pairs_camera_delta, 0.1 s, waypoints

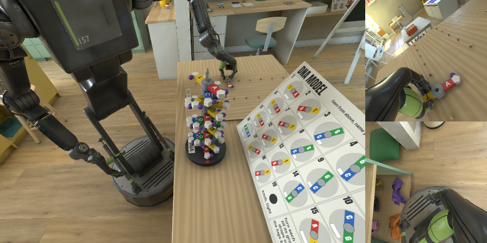R -314 222 887, 73 -9 68, 2 99 10, 96, tips 15 -12 123, 21 106 124, 4 106 125, -13 107 122, -28 104 102. L 237 -237 883, 9 75 65, -100 3 9, 13, tips 15 -32 124, 24 -61 125, 6 -60 125, -10 -40 66, -21 -39 59. Base. Camera 1307, -8 -70 -71

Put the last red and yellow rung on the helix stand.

R: position x=+0 y=+1 z=-1 rotation rx=+0.0 ry=+0.0 rz=+0.0 | L: position x=-1 y=-13 z=-13 rotation rx=-0.4 ry=+0.4 rz=+0.5 grip=-13 thumb thumb_x=+2 thumb_y=-19 thumb_z=-7 index index_x=-1 index_y=+10 index_z=-3 middle middle_x=+0 middle_y=+9 middle_z=-4 ring ring_x=+0 ring_y=+0 ring_z=-4 little little_x=+2 little_y=+0 little_z=-5 | base forward=+0 left=+0 turn_left=+0.0
